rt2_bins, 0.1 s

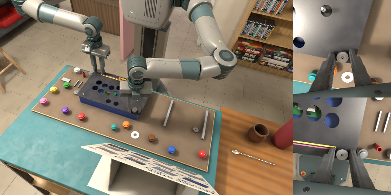R 454 -119 84, 0 0 -100, 1 -100 0, 31. L 619 149 84, 0 0 -100, -37 93 0, 31. Base. Camera 1128 320 825, -62 -15 -77, -32 94 8

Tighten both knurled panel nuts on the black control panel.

0 128 128 128 128 128 169 193 128 128 128 128 128 167 193 128 128 128
